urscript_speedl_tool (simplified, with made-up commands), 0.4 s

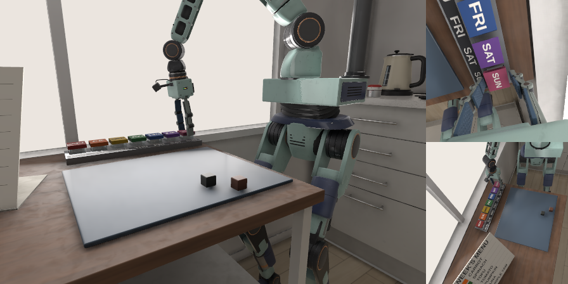R -105 176 970, 11 99 7, -53 0 85, 61. Base. Camera 235, 0 23 97, 100 0 0

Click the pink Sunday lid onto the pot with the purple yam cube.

speedl(in_tool([-0.010, 0.002, -0.093, 0.00, 0.00, 0.00]), a=5)
rq_move(142)
set_base([0.000, 0.000, 0.000])
